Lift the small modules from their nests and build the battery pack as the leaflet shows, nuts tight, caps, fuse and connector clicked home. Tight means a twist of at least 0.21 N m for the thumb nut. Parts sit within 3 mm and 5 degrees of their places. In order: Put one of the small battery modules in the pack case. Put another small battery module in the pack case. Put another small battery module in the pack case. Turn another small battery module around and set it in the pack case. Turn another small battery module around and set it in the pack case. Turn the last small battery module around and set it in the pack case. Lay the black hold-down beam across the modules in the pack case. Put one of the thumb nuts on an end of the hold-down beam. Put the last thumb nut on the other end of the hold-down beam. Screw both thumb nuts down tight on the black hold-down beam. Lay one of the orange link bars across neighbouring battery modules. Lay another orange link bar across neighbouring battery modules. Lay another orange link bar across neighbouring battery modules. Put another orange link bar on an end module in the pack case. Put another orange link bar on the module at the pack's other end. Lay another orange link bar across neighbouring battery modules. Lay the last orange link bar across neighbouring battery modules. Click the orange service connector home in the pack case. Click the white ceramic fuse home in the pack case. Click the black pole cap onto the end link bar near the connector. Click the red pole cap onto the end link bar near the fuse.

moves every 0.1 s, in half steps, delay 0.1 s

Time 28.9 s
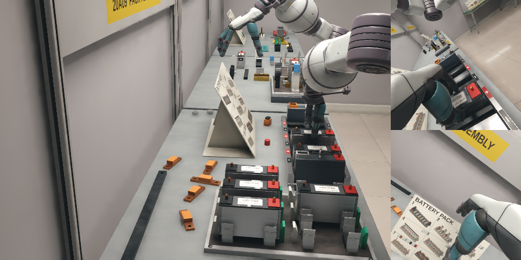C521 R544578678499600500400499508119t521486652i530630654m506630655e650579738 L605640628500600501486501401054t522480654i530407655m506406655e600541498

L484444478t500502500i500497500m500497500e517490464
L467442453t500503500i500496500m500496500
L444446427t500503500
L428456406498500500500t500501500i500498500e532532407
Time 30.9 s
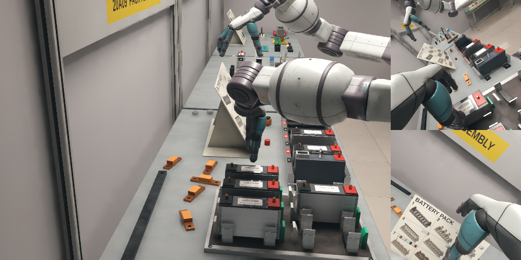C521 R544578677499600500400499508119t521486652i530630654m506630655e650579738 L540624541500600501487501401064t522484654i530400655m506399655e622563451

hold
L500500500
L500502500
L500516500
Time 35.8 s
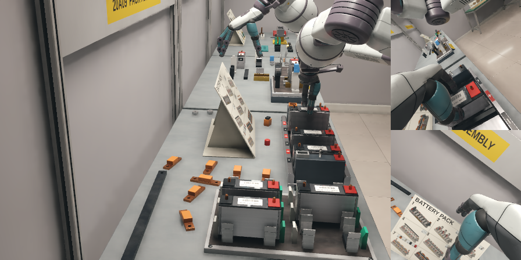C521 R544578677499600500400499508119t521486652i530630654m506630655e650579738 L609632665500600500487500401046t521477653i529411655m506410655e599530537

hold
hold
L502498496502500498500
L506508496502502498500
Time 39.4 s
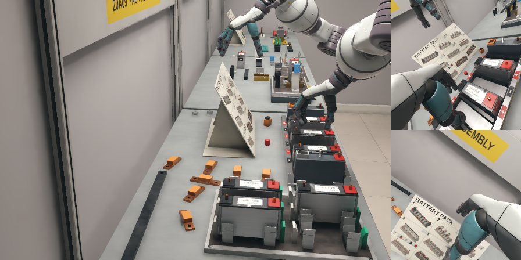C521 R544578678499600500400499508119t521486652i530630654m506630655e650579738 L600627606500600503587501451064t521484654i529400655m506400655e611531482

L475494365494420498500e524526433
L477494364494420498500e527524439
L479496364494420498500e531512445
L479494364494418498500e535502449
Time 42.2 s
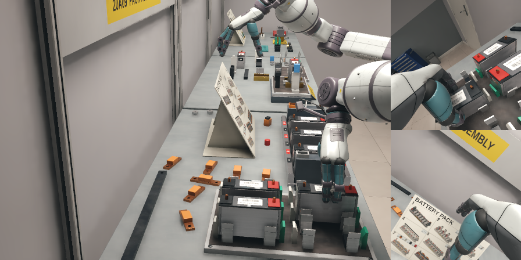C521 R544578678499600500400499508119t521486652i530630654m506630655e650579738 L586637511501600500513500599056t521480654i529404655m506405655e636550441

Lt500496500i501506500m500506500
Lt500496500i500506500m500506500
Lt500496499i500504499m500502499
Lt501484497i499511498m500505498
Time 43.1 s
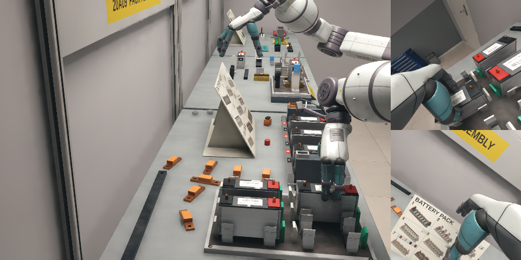C521 R543578678499600500400499508119t521486652i530630654m506630655e650579738 L585635511501600500513499599046t522476653i530410655m506409655e637549441

L504394522498516502500e518456502
L511396554500540500500e512452510
L516412580500560500500e504452518
L518432596500572500500e497458524
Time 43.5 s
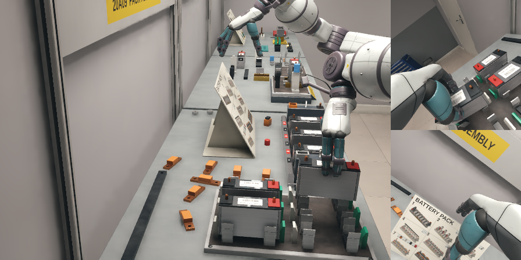C521 R544578677499600500400499508119t521486652i530630654m506630655e650579738 L587616518501600500533500595046t522476653i530410655m505409655e640540443

L518444602500576500500e494466520
L518456606502578500500e488484518
L518462606502578500500e482504512
L520466608502578500500e474518515
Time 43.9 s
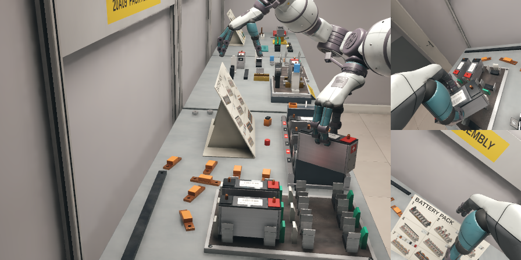C521 R544578678499600500400499508119t521486652i530630654m506630655e650579738 L590607539501600499577500563046t522476653i530410655m505409655e636536447

L520470608502578500500e470528513
L519474612504578500500e472518517
L519478614504578500500e474504523
L521480616504578500500e473500529
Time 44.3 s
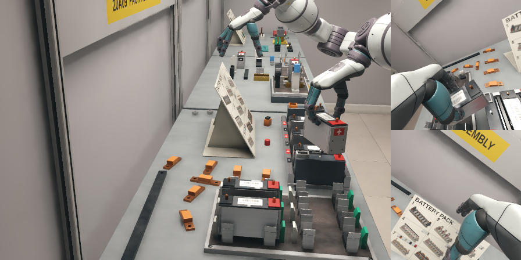C521 R544578678499600500400499508119t521486652i530630654m506630655e650579738 L594602562501600498599500512046t522476653i530410655m505409655e629538452

L521484616504576500500e469502533
L521488618504576498500e463504537
L519490620504578498500e457508545
L521496622504578498500e449516553
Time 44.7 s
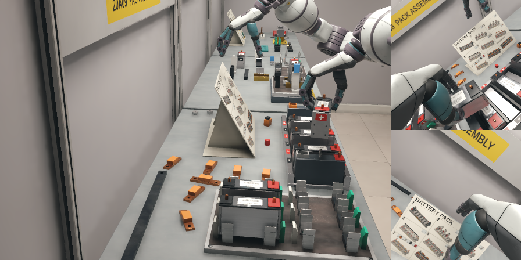C521 R544578678499600500400499508119t521486652i530630654m506630655e650579738 L598601587500600498590499457046t522476653i530410655m505409655e620538462

L521500624504578500500e443522563
L519504626504578500500e440524575
L519510628504578498500e436532585
L521520630504576498500e432544600
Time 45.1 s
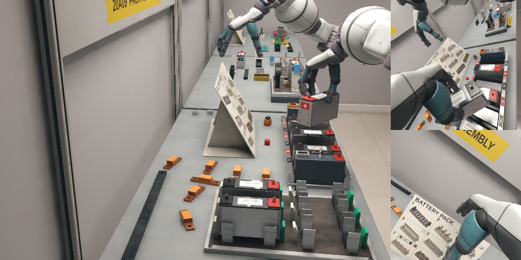C521 R544578678499600500400499508119t521486652i530630654m506630655e650579738 L602603613499600497553498415046t522476653i530410655m505409655e607543479

L521534628504574498500e432558608
L519548622504570498500e439564613
L516566604504560498500e448576605
L512584576504544498500e462576579
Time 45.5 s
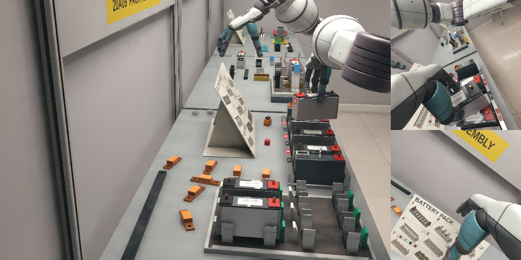C521 R544578678499600500400499508119t521486652i530630654m506630655e650579738 L606612638499600498503498400046t522476653i530410655m505409655e594555502

L507586544504526498500e477570547
L502572518e488550520
L502544504t501468491m501513496e496528504
L504518498e498518498
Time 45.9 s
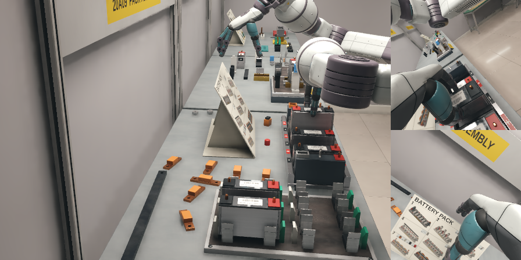C521 R543578678499600500400499508119t521486652i530630654m506630655e650579738 L608630647500600499486499401046t522476653i530410655m505409655e591567509

L502496500e500504498
Le500500500
hold
hold
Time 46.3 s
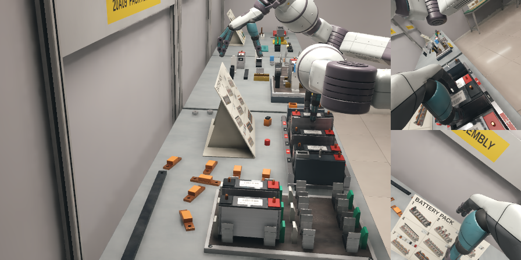C521 R544578678499600500400499508119t521486652i530630654m506630655e650580738 L608632647500600500486500401046t521476653i531410655m506409655e591568509

L500500498500498502500
L500508496500498504500e502496498
Re500500498 L500520498e498504500
L500524500500500502500e498510500
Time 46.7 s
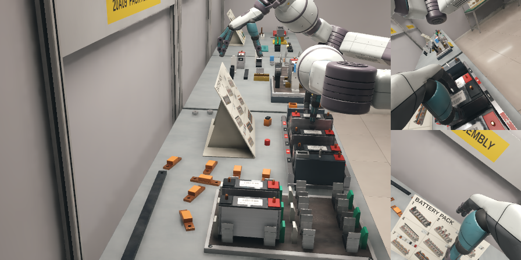C521 R544578678499600500400499508119t521486652i530630654m506630655e650579738 L607634646499600500487499401046t521476653i531410655m506409655e591568509

L502530498e498514502
L498520500e500506502
L502510500e500502504
L504504498e500502500
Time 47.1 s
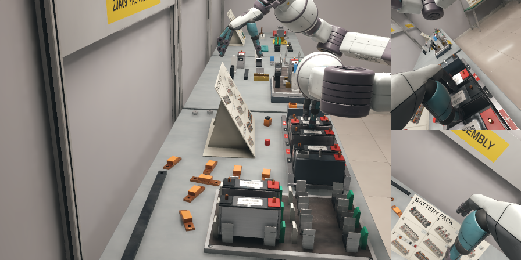C521 R543578678499600500400499508119t521486652i530630654m506630655e650579738 L607641647498600499487499401046t521476653i531410655m506409655e590571509

Lt503467492e500500500
hold
hold
hold
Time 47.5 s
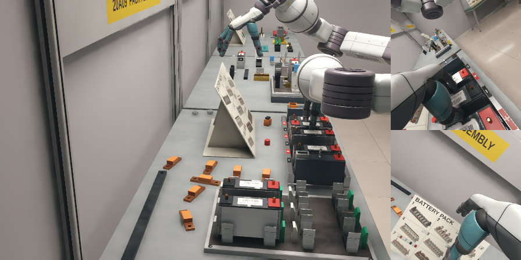C521 R544578678499600500400499508119t521486652i530630654m506630655e650579738 L607641646498600500487500401046t521476653i531410655m506410654e590572509

L500502502t502475494i499516496m501509497
L500500502t500491499i499505499m500503499
L502498500t499500500i500499500m500499500
L502496500t500500499m500499500
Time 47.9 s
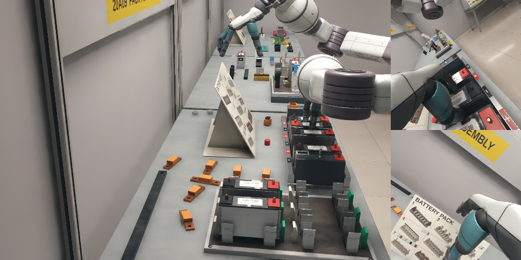C521 R544578678499600500400499508119t521486652i530630654m506630655e650579738 L607641646498600501487500401048t521478654i530410655m506410654e590572509

L500494500t501500500i501499500m500498500
L500488500t501500500i500499500
L500472500t500502500i500497500m500497500
L498456494500498500500t500503500i500497500m500497500e504472494
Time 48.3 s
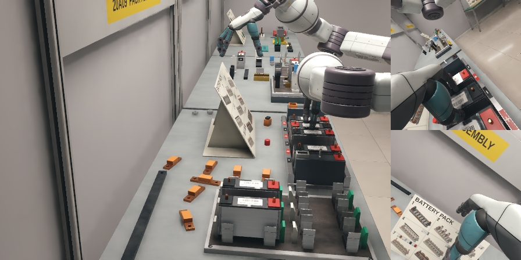C521 R544578678499600500400499508119t521486652i530630654m506630655e650579738 L608638646498600500487499401051t522479653i531408655m506407654e591570509

L487450474500484500500t500505500i500494500m500494500e511456470
L475452449500470500500t500505500i499493500m500493500
L460456417500452500500t500503500i499495500m500495500
L450464391500438498500m500498500e544458391
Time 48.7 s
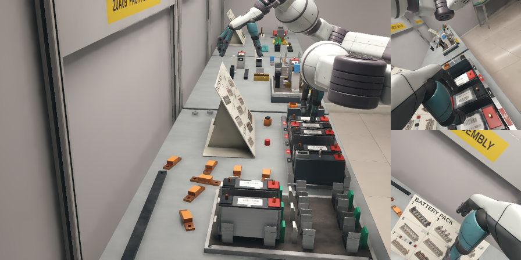C521 R544578678499600500400499508119t521486652i530630654m506630655e650579738 L603628637498600499508499400064t521484653i530400655m506400654e594562498

L441470379500430500500
L441474379500428500500
L439478381498428500500e552480405
L439484379498428500500e552482417
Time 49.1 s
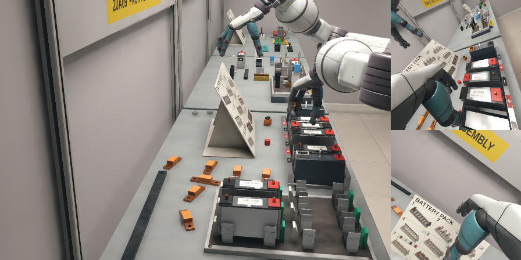C521 R544578678499600500400499508119t521486652i530630654m506630655e650580738 L590622611499600499557500418065t521485653i530400655m506400654e606556474

L439486379498428500500e550488425
L439488377498428500500e549492435
L439490377498426500500e545494443
L437490377498426500500e541494453
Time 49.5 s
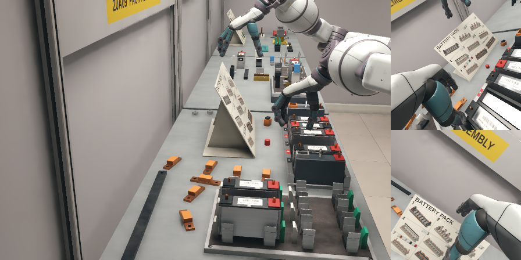C521 R544578678499600500400499508119t521486652i530630654m506630655e650580738 L578619585500600500591500458065t521485653i530400655m506400654e617555459

L437492377496428500500e535496461
L437492377496428500500e531498465
L439496377496426500500e525496473
L439498377496426500500e520500480
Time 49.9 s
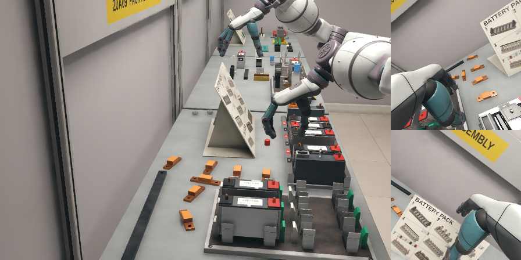C521 R544578678499600500400499508119t521486652i530630654m506630655e650580738 L565618559501600501600499510065t521485653i530400655m506400654e624555450

L439498377496428500500e514502488
L437500377496428500500e510504490
L437502377496426500500e504502496
L439504377498426500500e502502498
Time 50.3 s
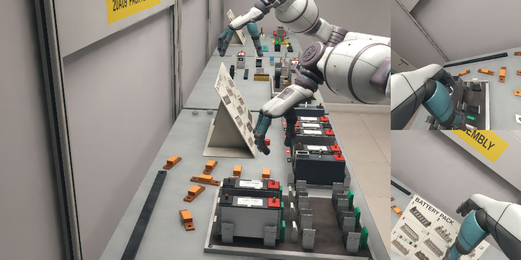C521 R544578678499600500400499508119t521486652i530630654m506630655e650580738 L553618533501600501581499559065t521485653i530400655m506400654e628556447

L437506377498426500500e496508502
L437510377496428500500e490512506
L439518381496430498500e484510512
L443522389496434498500e482508514
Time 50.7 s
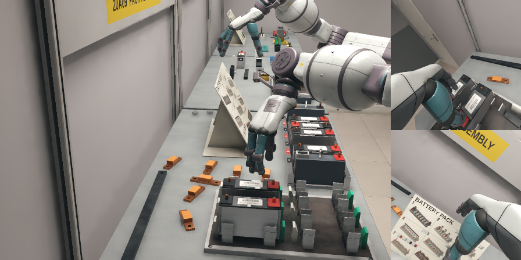C521 R544578678499600500400499508119t521486652i530630654m506630655e650580738 L540619507501600501540499592065t521485653i530400655m506400654e627558447

L458528417496450500500
L473528447496468500500
L487520476498484500500
L496508494
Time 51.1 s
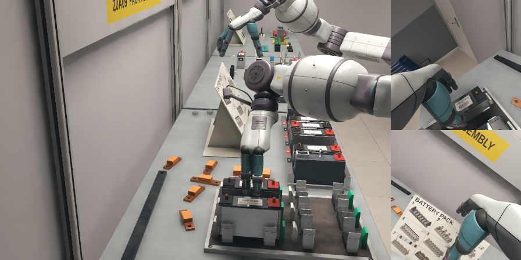C521 R544578678499600500400499508119t521486652i530630654m506630655e650579738 L534624494501600501514499599065t521485653i530400655m506400654e625561448

hold
hold
L500516500
L498534498498500500500
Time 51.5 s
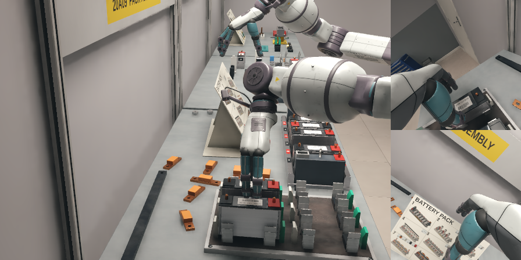C521 R544578678499600500400499508119t521486652i530630654m506630655e650579738 L534625494501600500514500599065t521485653i530400655m506400654e625561448

L498544498
L500544500e498510500
L500540500
L500534500t500497500i500502500m500502500
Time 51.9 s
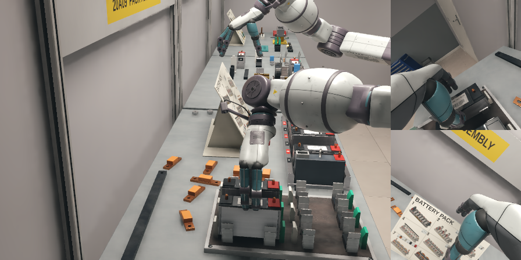C521 R544578678499600500400499508119t521486652i530630654m506630655e650579738 L533634494501600499514501599065t521485653i530400655m506400654e624564449

L500524500t500494500i500505500m500505500
L500510500i500505500m500505500
L500502500t500496500i500505500m500505500
Lt500496500i500505500m500505500
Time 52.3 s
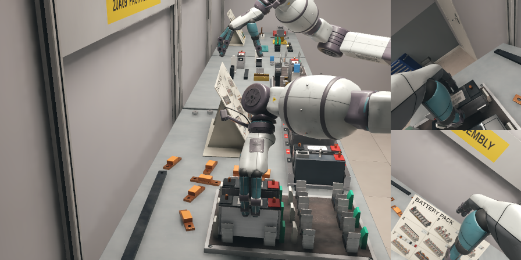C521 R544578678499600500400499508119t521486652i530630654m506630655e650579738 L533637494501600499514501599054t522479653i530405655m506405654e623566449

Lt500496500i500505500m500505500
Lt500501500i500505500m500505500
Lt500495499i500504499m500502499
Lt501482497i500510498m500505499
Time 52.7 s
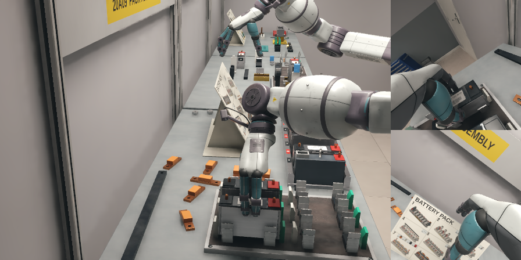C521 R544578678499600500400499508119t521486652i530630654m506630655e650579738 L533637494501600499514501599049t522479653i530409655m506409655e623566449

L500496502t502470493i500517496m500508497
L500478500t502468492i500519495m500509497
L500452500t502468492i500521495m500512497
L500412502500502502500e510462498
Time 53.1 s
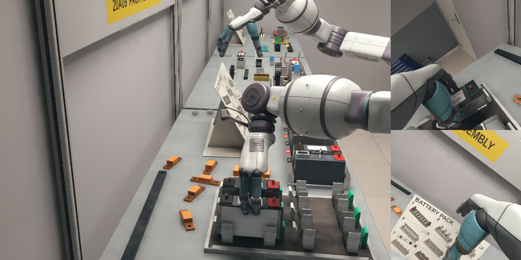C521 R543578678499600500400499508119t521486652i530630654m506630655e650579738 L533635494501600499514501599046t522476653i530410654m506409654e624565449

L504376508500506502500e510438504
L515374532500520500500e516426504
L525392555500536500500e518442500
L534418581498554500500e518462496
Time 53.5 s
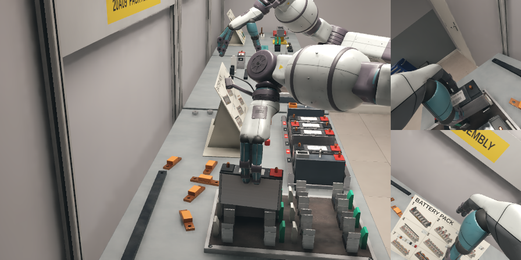C521 R544578678499600500400499508119t521486652i530630654m506630655e650579738 L536613500500600499528500596046t522476653i530410654m506409655e627553448

L538430599500568500500e520466494
L544442611500576498500e518476492
L551452613500578498500e516486490
L553462613502578500500e512500490
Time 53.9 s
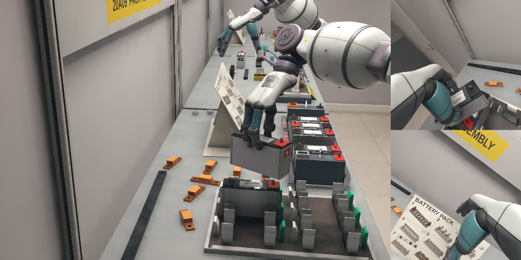C521 R544578678499600500400499508119t521486652i530630654m506630655e650579738 L544602522501600498572501569046t522476653i530410654m506409655e630548447

L552468611502578500500e510504490
L552474609502578498500e508504490
L552476607502578498500e504500496
L554480607504580498500e502504496
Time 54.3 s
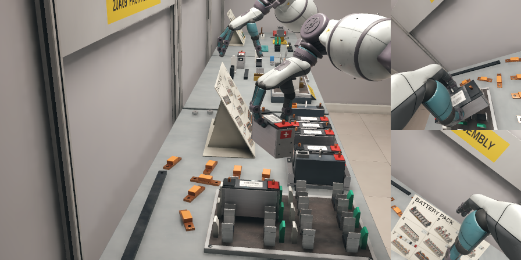C521 R544578678499600500400499508119t521486652i530630654m506630655e650580738 L555597545500600497598500519046t521476653i530410654m505409655e631548446

L558486605504580498500e498504500
L560490603504578498500e492504506
L560492603504578498500e486506510
L562498601502578498500e478508516
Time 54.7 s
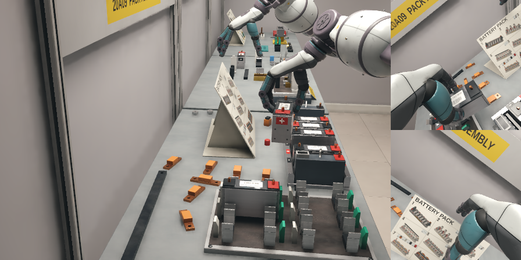C521 R544578678499600500400499508119t521486652i530630654m506630655e650580738 L567597567500600498593499462046t521476653i530410654m505409655e629549448

L564502599502580498500e472512521
L568508597504580498500e467516529
L570514594504578496500e459522535
L574522592502578496500e451524545
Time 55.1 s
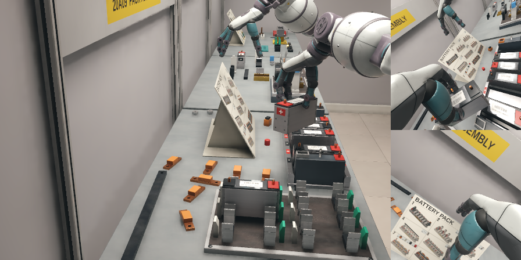C521 R544578678499600500400499508119t521486652i530630654m506630655e650580738 L581600587499600498557498418046t521476653i530410654m505409655e621551455

L576530590502578496500e443536555
L576548586502576496500t503468491m501512496e441546557
L576568578504572496500e441558565
L561590561502558496500e449560555
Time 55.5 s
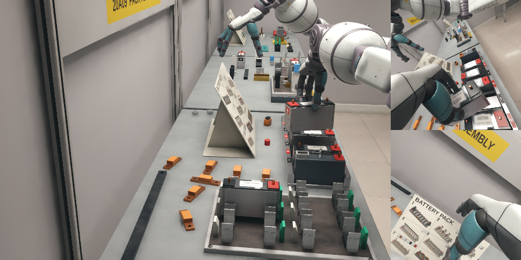C521 R544578678499600500400499508119t521486652i530630654m506630655e650580738 L597611605499600498505498400046t522476653i530410654m506409655e609560467

L543602541502540498500e463568543
L522592519502520498500e480558520
L510568508e492538506
L504534500e498520502
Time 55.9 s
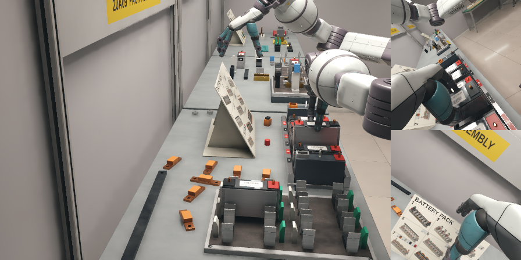C521 R543578678499600500400499508119t521486652i530630654m506630655e650579738 L602631610500600499486499401046t522476653i531410655m506409655e604571473

Le500512498
hold
hold
L500500498502500502500
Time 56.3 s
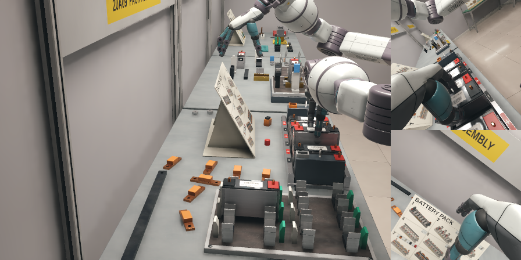C521 R544578678499600500400499508119t521486652i530630654m506630655e650580738 L603633610500600499486499401046t522476653i531410655m506409655e604573473

L500508496502502504500e504504492
L500516496502502504500e504504492
L502518498e502508496
L502520500e500510498
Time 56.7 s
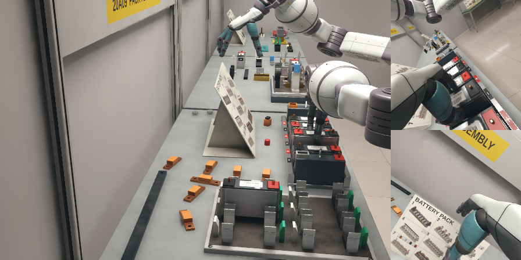C521 R544578678499600500400499508119t521486652i530630654m506630655e650579738 L602637610498600501486500401046t522476653i531410655m506409655e605575472

L502518500e498510504
L502508500e498504504
hold
L502494500
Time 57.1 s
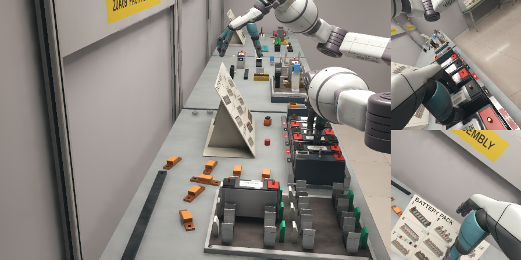C521 R544578678499600500400499508119t521486652i530630654m506630655e650580738 L602641610498600501486500401046t522476653i531410655m506410655e604577472

hold
hold
L502500500t501475495i499516497m500508498
L502498500t500492499i500505499m500503499
Lt500500499i500499500m500499500
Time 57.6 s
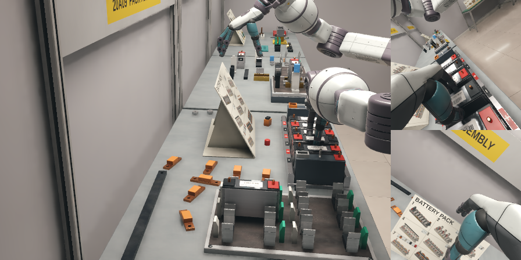C521 R544578678499600500400499508119t521486652i530630654m506630655e650580738 L603641610498600501486501401046t522477653i530410655m506410655e605577471

L500494502t500500499
L500492502i500499500m500499500
L500488500t501500500i500499500m500499500
L502476498t500502500i500497500m500497500
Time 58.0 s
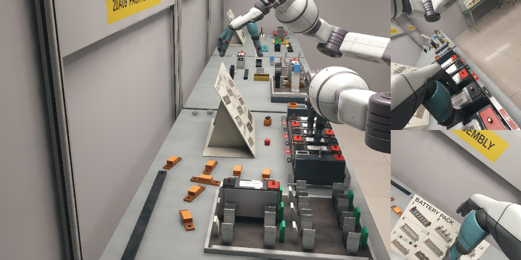C521 R544578678499600500400499508119t521486652i530630654m506630655e650580738 L603640610498600501486500401050t522479653i530408655m506408655e604576472

L500462496500496500500i500497500m500496500e504476498
L488462482500482500500t499505500i500494500m500494500e516468480
L473472465500466500500t499505500i500493500m500494500e527472463
L459480441500444500500i499495500e543470443
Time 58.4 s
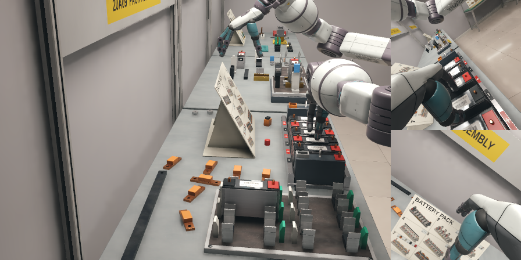C521 R544578678499600500400499508119t521486652i530630654m506630655e650579738 L601633608497600500494500400059t522482653i530403655m506403655e608571467

L446482421500424500500
L438480413500414500500
L438486411500414500500
L436488413500414500500e541490455
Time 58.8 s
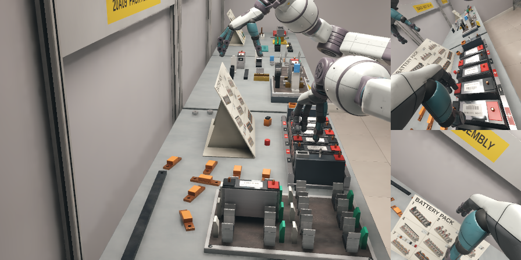C521 R544578677499600500400499508119t521486652i530630654m506630655e650580738 L590629591499600499547500412065t521485653i530400655m506400655e619568453

L434488413500412502500e531488469
L434488413498412502500e520490482
L434490411498412502500e510490494
L434492411498412500500e502494498
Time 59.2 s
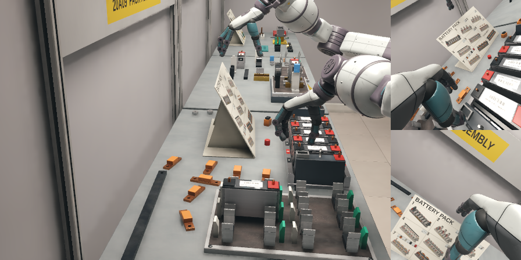C521 R544578678499600500400499508119t521486652i530630654m506630655e650580738 L576627573500600499590500457065t521485653i530400655m506400655e624566448

L434492411498412500500e494490508
L436494411496412500500e486492514
L436494413496412502500e480494520
L434496413496412502500e477494525
